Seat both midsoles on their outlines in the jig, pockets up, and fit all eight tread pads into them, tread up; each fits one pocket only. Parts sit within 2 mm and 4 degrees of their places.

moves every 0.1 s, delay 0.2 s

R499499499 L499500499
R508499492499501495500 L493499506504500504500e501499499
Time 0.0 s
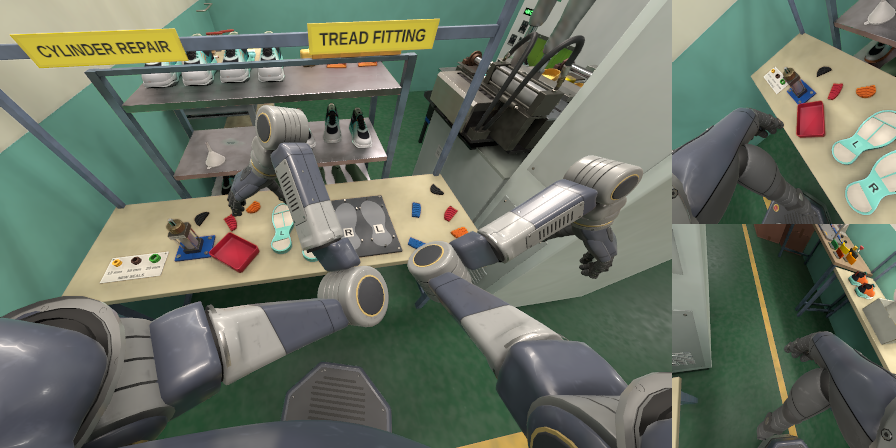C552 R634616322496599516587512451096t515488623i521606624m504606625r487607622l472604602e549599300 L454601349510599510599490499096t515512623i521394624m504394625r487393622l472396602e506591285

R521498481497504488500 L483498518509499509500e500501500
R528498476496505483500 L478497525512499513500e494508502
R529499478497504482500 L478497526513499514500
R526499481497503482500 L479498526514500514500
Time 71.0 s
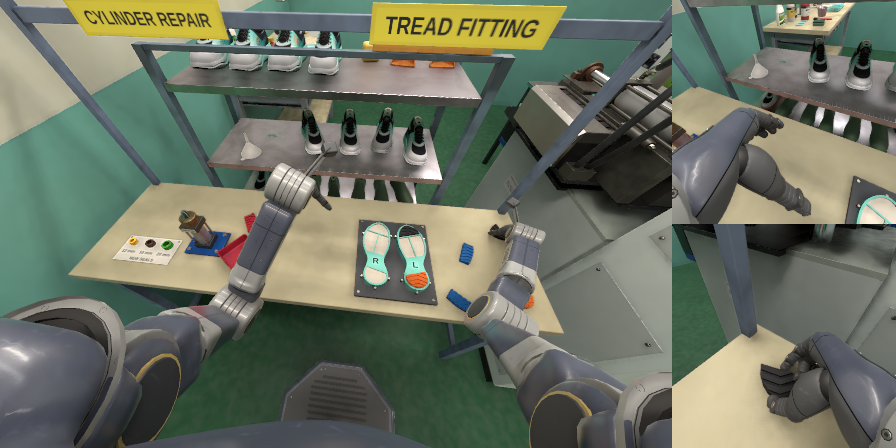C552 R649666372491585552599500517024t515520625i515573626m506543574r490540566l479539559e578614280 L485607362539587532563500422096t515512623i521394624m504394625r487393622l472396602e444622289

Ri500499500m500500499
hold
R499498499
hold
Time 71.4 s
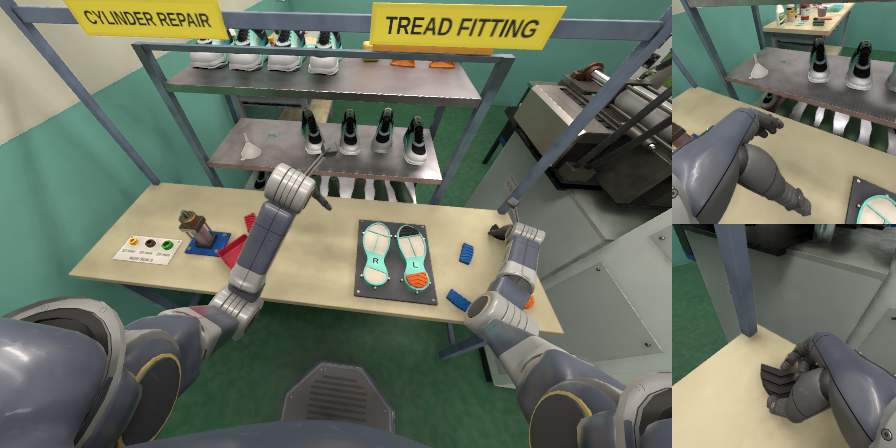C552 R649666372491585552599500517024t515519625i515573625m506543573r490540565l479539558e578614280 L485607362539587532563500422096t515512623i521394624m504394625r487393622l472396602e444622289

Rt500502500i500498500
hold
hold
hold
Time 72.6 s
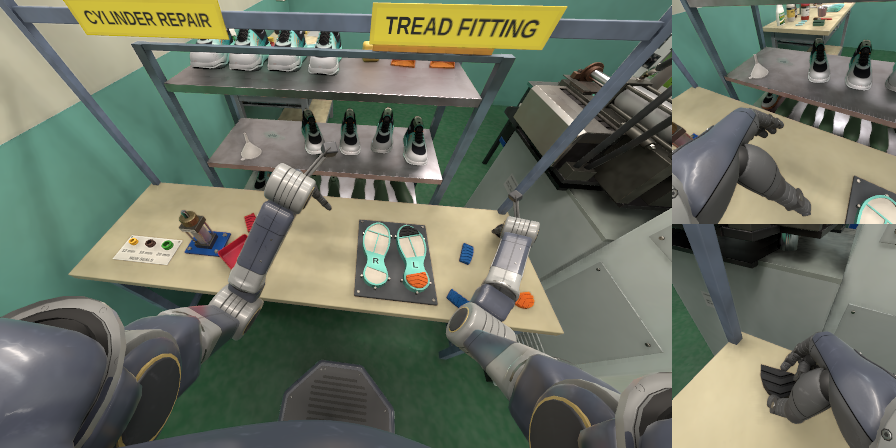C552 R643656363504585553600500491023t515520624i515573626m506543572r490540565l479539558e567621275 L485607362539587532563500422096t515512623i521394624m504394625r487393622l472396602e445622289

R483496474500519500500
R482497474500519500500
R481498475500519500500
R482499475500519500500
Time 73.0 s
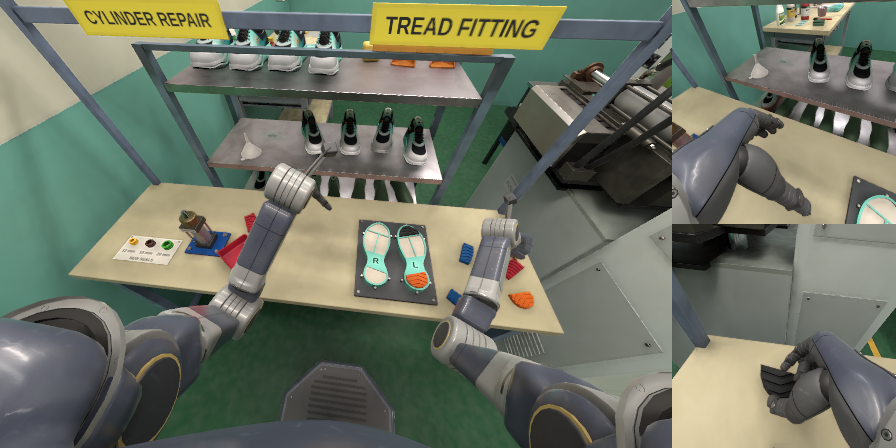C552 R636654352519585550593500463023t515520624i515573626m506543572r490540565l479539558e560625270 L485607362539587532563500422096t515512623i521394624m504394625r487393622l472396602e444622289

R482500475500519500500
R482500475499519500500
R482502475499519500500
R483502475500519501500
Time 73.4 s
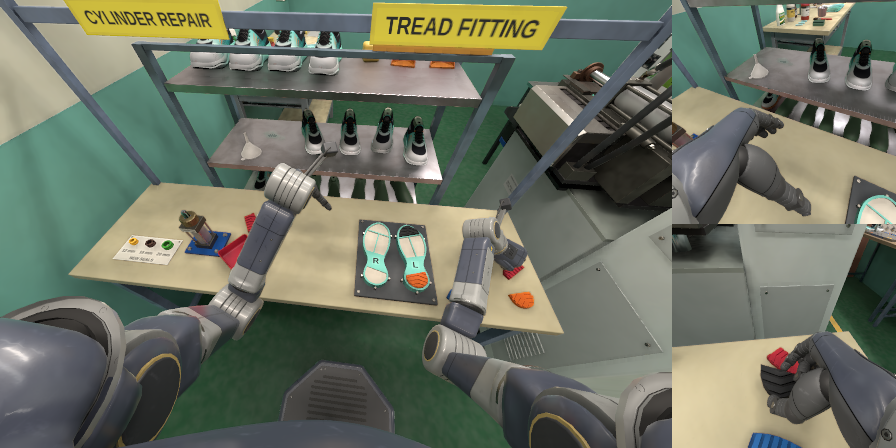C552 R629654341533585542579500439023t515520624i515573626m506543572r490540565l479539558e556626267 L485607362539587532563500422096t515512623i521394624m504394625r487393622l472396602e445622289

R483503475500518501500
R483504475499518500500
R483506476499519500500
R483507477500519500500
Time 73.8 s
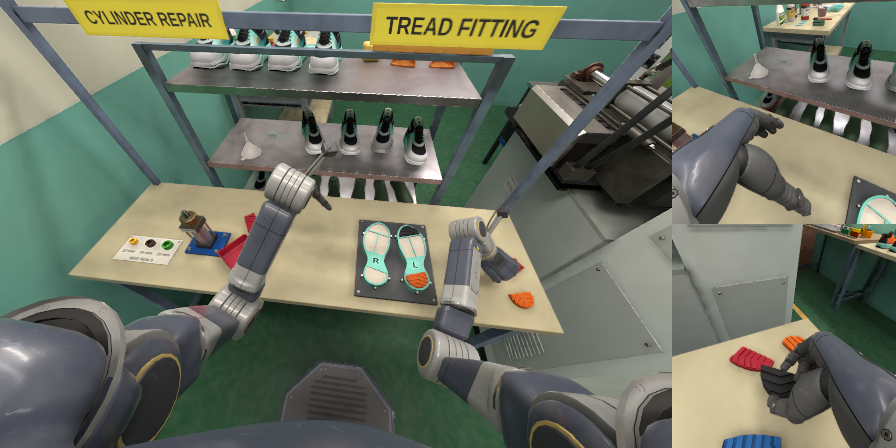C552 R622655330543585531559500419023t515520624i515573626m506543572r490540565l479539558e553627266 L485607362539587532563500422096t515512623i521394624m504394625r487393622l472396602e445622289

R484511478500519500500
R487514480500519501500
R492515489500518501500
R497514497500517500500
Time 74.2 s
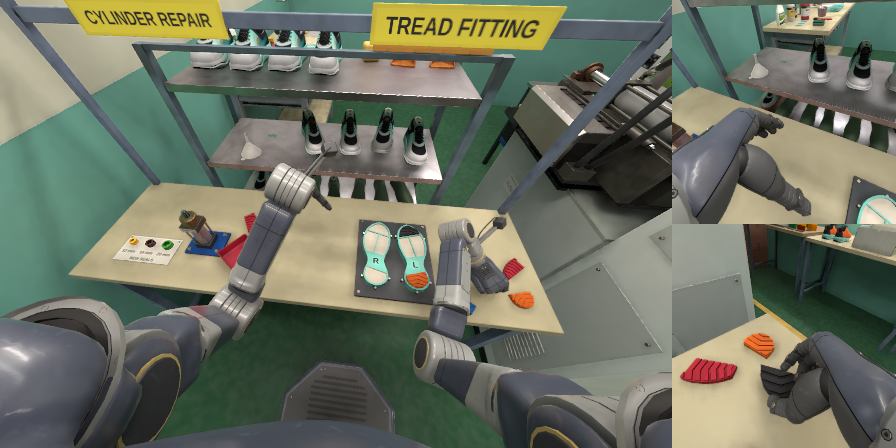C552 R615660320550585518533500406023t515520624i515573626m506543572r490540565l479539558e551627266 L485607362539587532563500422096t515512623i521394624m504394625r487393622l472396602e445622289

R499508501500511500500
R500502500
hold
Rt500501500
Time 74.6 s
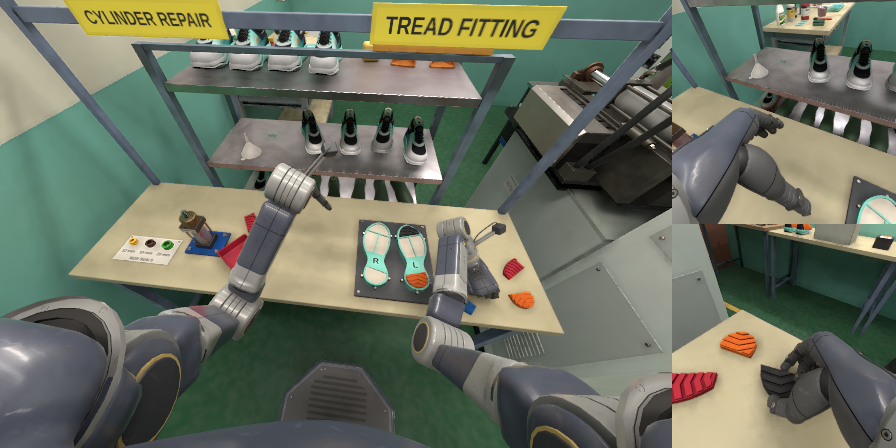C552 R614664319552585509517500401023t515520624i515573626m506543572r490540565l479539558e551625272 L485607362539587532563500422096t515512623i521394624m504394625r487393622l472396602e445622289

hold
hold
R500500500
R500501500
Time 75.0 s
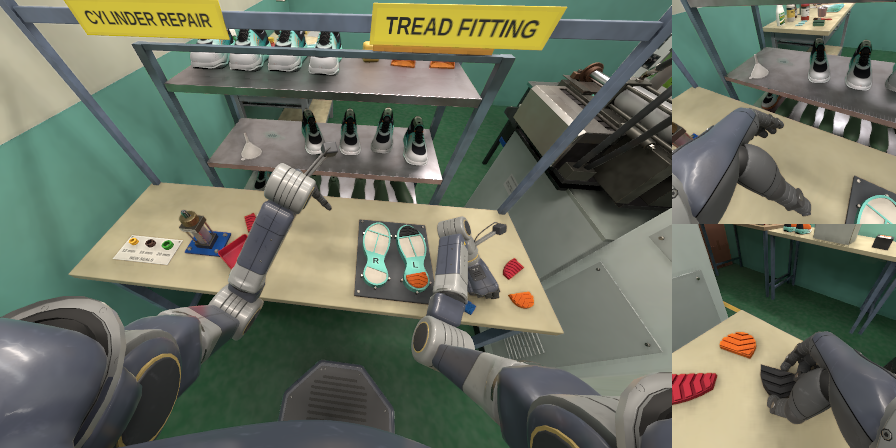C552 R615664319552585509517500401023t515520624i515573626m506543572r490540565l479539558e551625272 L485607362539587532563500422096t515512623i521394624m504394625r487393622l472396602e445622289

hold
hold
hold
R501502499
R502505499
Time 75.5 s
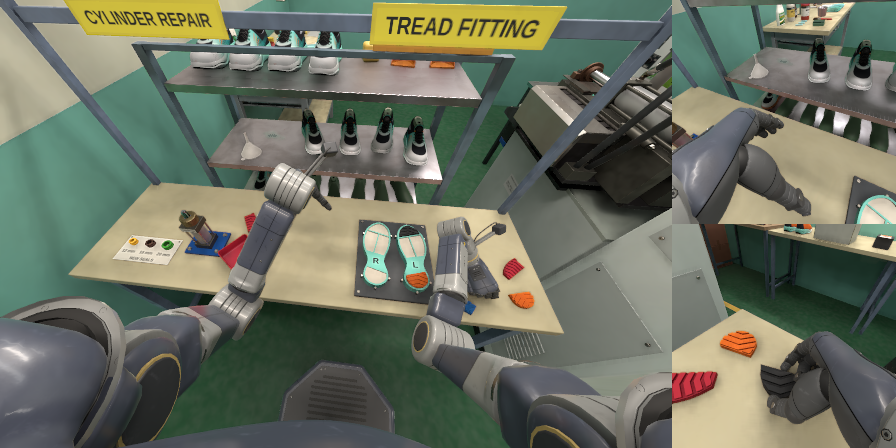C552 R615665320552585509517500401023t515520624i515573626m506543572r490540565l479539558e551624272 L485607362539587532563500422096t515512623i521394624m504394625r487393622l472396602e445622289

R502504499
hold
hold
hold
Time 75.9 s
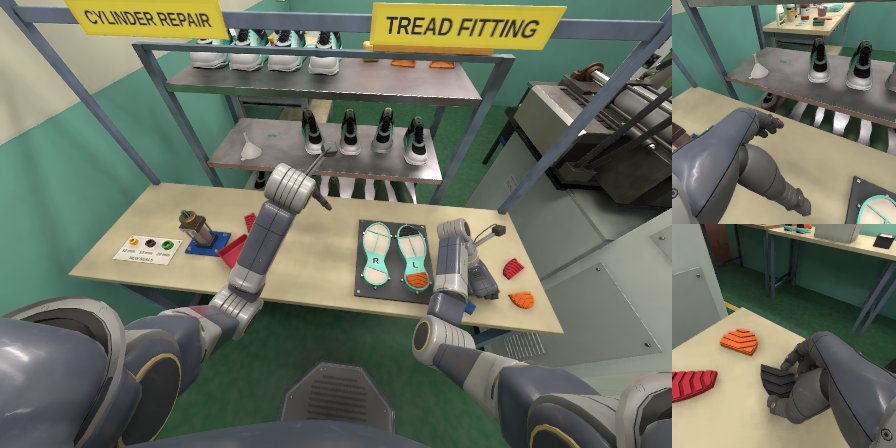C552 R615666320552585509517500401024t515520624i515573626m506543572r490540565l479539558e552624272 L485607362539587532563500422096t515512623i521394624m504394625r487393622l472396602e445622289

Rt500501500i500499500
Rt499500500i500501500
Rt500498500i500502500
Rt500497500i500503500
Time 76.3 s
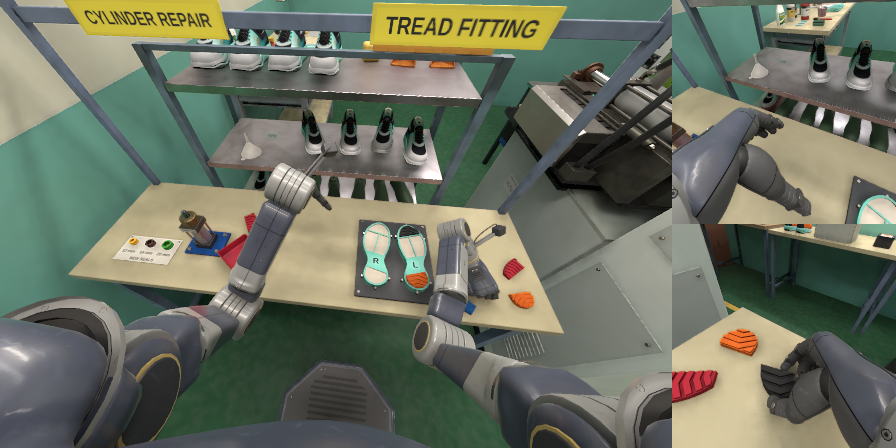C552 R615666320552585509517500401024t515519624i515573626m506543572r490540565l479539558e552624272 L485607362539587532563500422096t515512623i521394624m504394625r487393622l472396602e445622289

Rt500496500i500504500
Rt500496500i500505500m500500501r500500501
Rl500500501
Rm500500501
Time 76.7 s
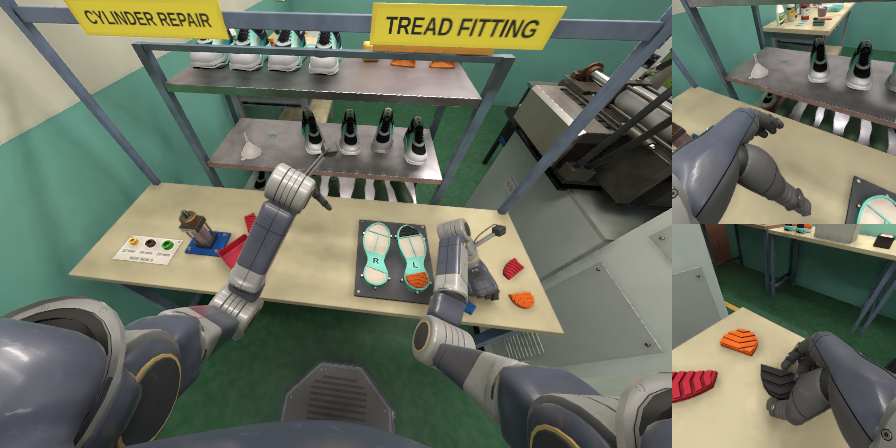C552 R615666320552585509517500401029t515516624i515577626m506543573r490540565l479539558e552624272 L485607362539587532563500422096t515512623i521394624m504394625r487393622l472396602e445622289

Rm500500501
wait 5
Lm500501500
Li498500500m500515500r500508501l500501501
Li496500500m500547485r500538496l502520507
Li495500500m501554465r502562471l505552498
Lm502540454r502552450l507562471
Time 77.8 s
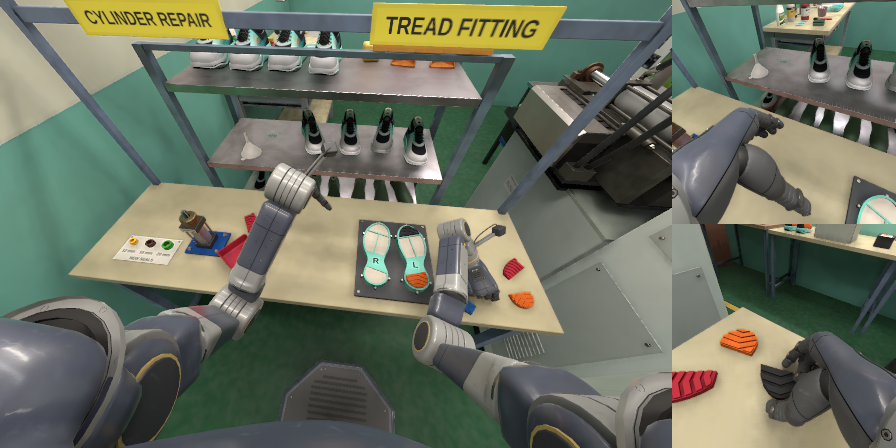C552 R615666320552585509517500401033t515514624i515580626m506543574r490540566l478539559e552624272 L485607362539587532563500422096t515512623i520394624m504405625r487399622l472397603e445622289

Li498500500m502516466r503524452l505539452
Ll501512463
Lm501501495l500499484
Lr500500498l501500497
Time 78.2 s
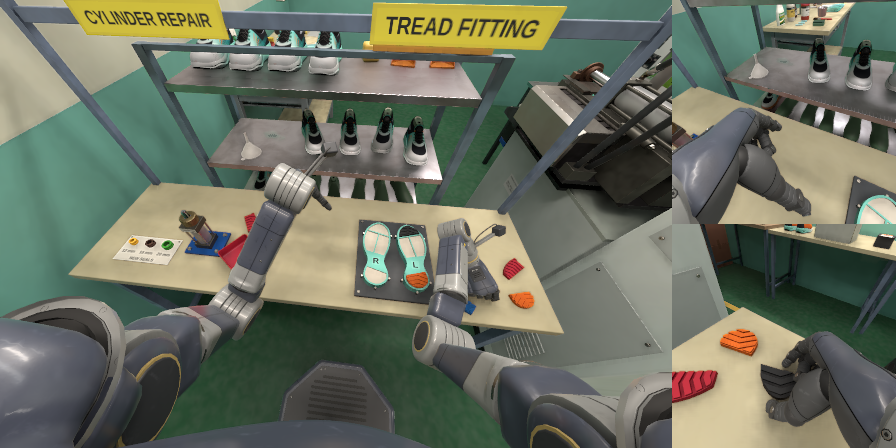C552 R615666320552585509517500401033t515514624i515580626m506543574r490540566l478539559e552624272 L485607362539587532563500422072t515512623i516396624m506455580r490460575l479462577e445622289

R499493499 L491506502500496500500t500492501i500508501m500500499l501499498
R499482499 L477516507500488500500t500488502i500511502
R496473500500496500500 L466523510500482500500t500487501i500513501
R489470503499488500500 L463525511501481500500t500488500i500513500
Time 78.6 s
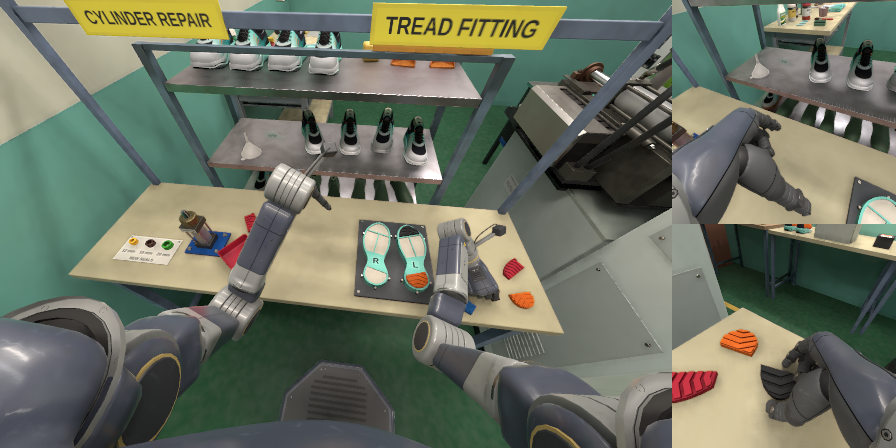C552 R615665320552585509517500401033t515514624i515580626m506543574r490540566l478539559e552624272 L483608363538587533565500424069t515510624i515397625m507456575r490460566l479461561e444622288

R483471506499483500500 L463524511501481500500t500490500i500511500
R480473507500481500500 L463524511500481499500t500489500i500511500
R477476509500481500500 L463524512500481500500t500496500i500504500
R476478510500482500500 L463523512501482500500t501487499i501513499m500500498r500500498l500500498
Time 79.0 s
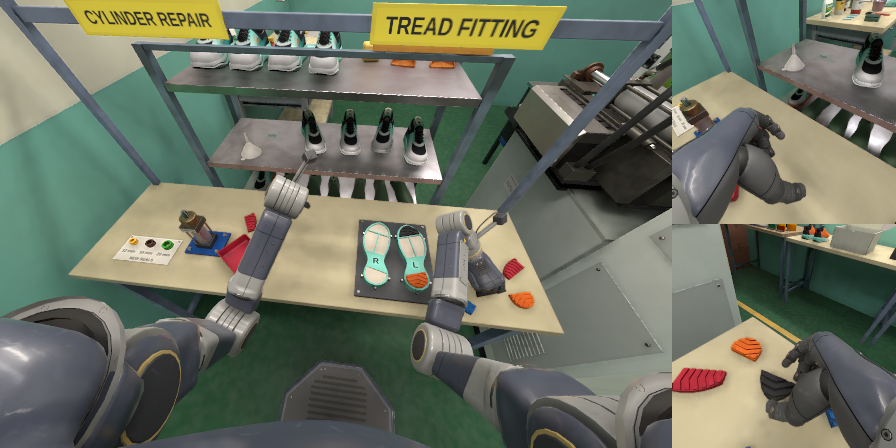C552 R610651322549585519536500407033t515514624i515580626m506543574r490540566l478539559e550627267 L465620369526586543585500448042t515492625i515416626m506456574r490460566l479461560e443626280

R475479511500482500500 L463523513501482500500t500498500i500502500m500501500r500500499l500500499
R474480511500481500500 L463523512500481500500i500502500
R474481511500481501500 L464523512501481500500t499502500i499496500m500500501r500500501l500500501e495496508
R474482511500482501500 L464524512501481500500
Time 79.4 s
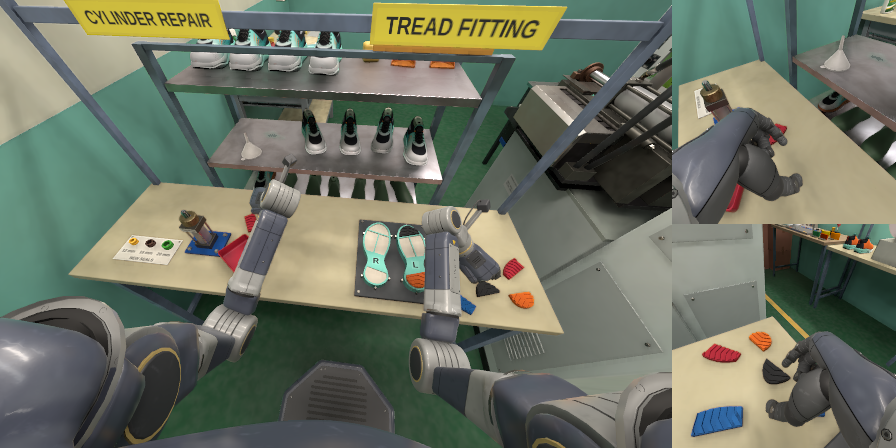C552 R599642328542585532561500421033t515514624i515580626m506543574r490540566l478539559e548628262 L449631376514586549596500474029t516484625i516424625m506457574r490460565l479461559e442626280

R474482511500482500500 L465525512500481500500
R474483512500481500500 L466526512500481500500i500499500
R474483512500481500500 L468528511501481501500
R474483512500482500500 L469530511501482500500
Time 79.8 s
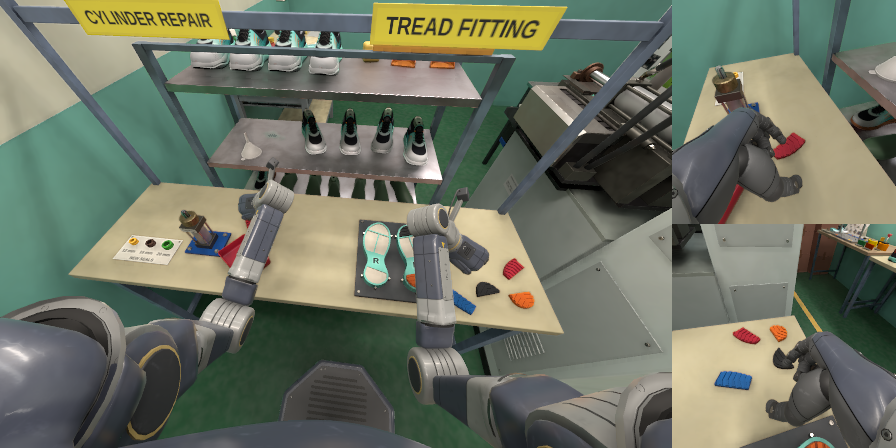C552 R587634333530586542581500441033t515514624i515580626m506543574r490540566l478539559e547629260 L432642382499586551600500503031t515485624i515422625m506456574r490460566l479461560e441624285

R474483512500482500500 L474529509501482500500
R474483512500481500500 L482526506500481500500
R474483512500481501500 L490518503500485500500
R474483512500482501500
